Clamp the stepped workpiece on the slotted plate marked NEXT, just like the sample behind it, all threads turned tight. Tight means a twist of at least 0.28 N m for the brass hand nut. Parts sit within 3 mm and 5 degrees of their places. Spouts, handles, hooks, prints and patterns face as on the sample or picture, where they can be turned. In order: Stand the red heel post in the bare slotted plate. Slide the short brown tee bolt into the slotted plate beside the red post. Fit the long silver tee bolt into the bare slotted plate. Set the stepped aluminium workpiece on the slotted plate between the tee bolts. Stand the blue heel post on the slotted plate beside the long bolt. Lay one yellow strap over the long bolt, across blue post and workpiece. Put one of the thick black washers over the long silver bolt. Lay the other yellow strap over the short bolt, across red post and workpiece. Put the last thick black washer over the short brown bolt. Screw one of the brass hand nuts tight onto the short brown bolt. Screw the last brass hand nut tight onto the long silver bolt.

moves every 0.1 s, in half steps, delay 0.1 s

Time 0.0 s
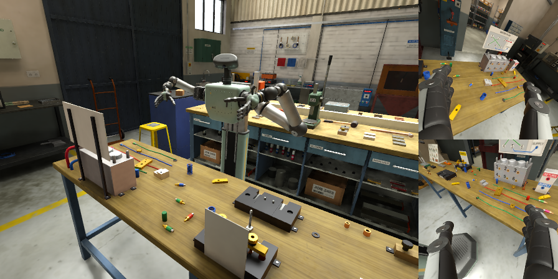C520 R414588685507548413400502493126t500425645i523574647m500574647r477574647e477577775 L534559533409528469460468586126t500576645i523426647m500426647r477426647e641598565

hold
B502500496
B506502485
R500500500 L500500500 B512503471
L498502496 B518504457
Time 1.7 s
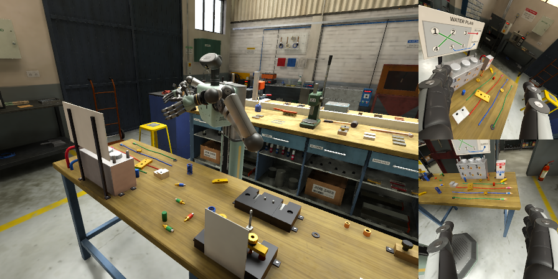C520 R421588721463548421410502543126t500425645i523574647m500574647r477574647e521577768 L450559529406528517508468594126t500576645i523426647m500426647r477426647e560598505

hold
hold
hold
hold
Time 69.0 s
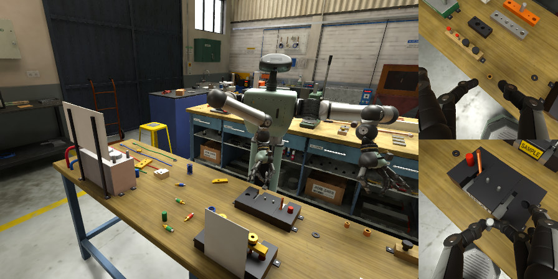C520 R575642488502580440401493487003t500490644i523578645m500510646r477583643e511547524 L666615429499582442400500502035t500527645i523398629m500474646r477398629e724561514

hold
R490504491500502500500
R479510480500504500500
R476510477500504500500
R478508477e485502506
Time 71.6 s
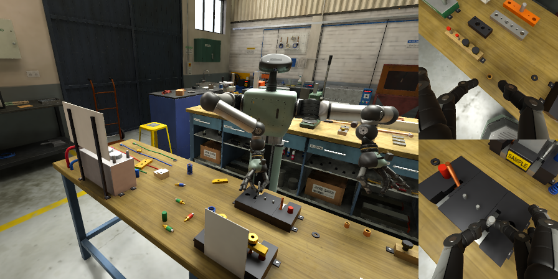C520 R564647473498577436401488489003t500490644i523578645m500510646r477583643e502551527 L666615429499582442400500502035t500527645i523398629m500474646r477398629e724561514

R489498489495500504500
R486498486495500504500
R487496488494500502500
R487496488494500502500
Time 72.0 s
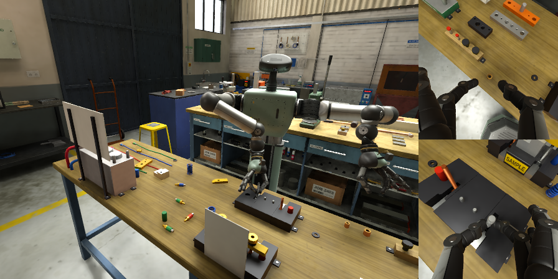C520 R562647470496575434401486490003t500490644i523578645m500510646r477583643e502551527 L666615429499582442400500502035t500527645i523398629m500474646r477398629e724561514

R489496489
R490496491
R493496492498500501500
R494496496
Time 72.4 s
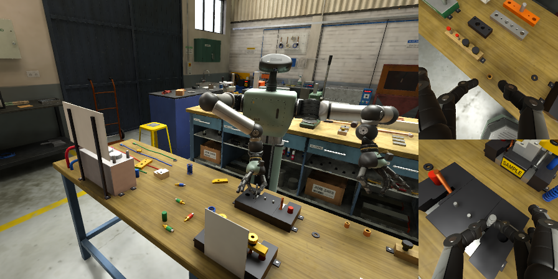C520 R560647467496574433402485490003t500490644i523578645m500510646r477583643e501552527 L666615429499582442400500502035t500527645i523398629m500474646r477398629e724561514

hold
hold
Rt500514493m500477488r500499500
Rt500505498m500492497
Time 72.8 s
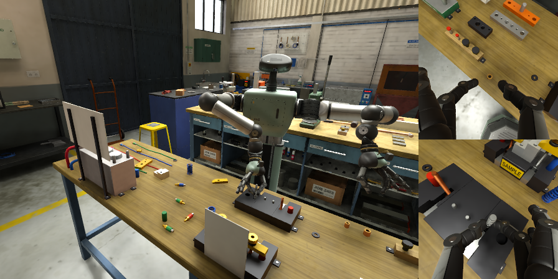C520 R559647467496574433402485490003t500490644i523578645m500510646r477583643e500552528 L666615429499582442400500502035t500527645i523398629m500474646r477398629e724562514

Rt500499500m500501500r500501500
Rr500501500
R499498503
Rt500500499m500500499
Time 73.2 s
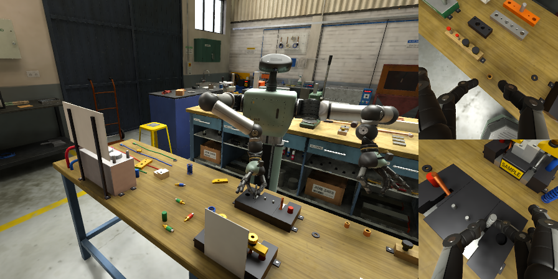C520 R559646467495573432402485490007t500488644i523578645m500512646r477583643e500551528 L666615429499582442400500502035t500527645i523398629m500474646r477398629e724561514

Rt500498500m500502500
Rt500492500i500508496m500507500r500506496
Rt500490500i500513493m500507500r500513491
Rt500493500i500514492m500505500r500515490
Ri500513491r500512491
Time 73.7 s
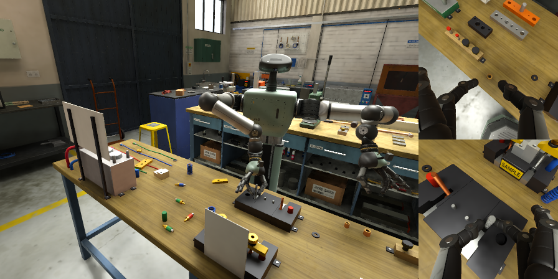C520 R559647467495573432402485490018t500482644i523585641m500517646r477588640e500552528 L666615429499582442400500502035t500527645i523398629m500474646r477398629e724561514

Rt500499501i500511492r500508493
R499496503i500508494r500504496
R499480503i500505496r500504496
R498458505i500503497
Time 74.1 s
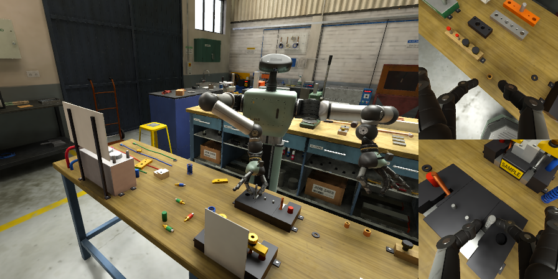C520 R559647467495574432402485490023t500478645i523599632m500519646r477597634e500551528 L666615429499582442400500502035t500527645i523398629m500474646r477398629e724561514

R494430507500504500500
R485410510502510499500t500498500m500502501
R469410519503520497500t500495500m500506501r500504497
R452424526505528496500t500491500m500509501e502426527
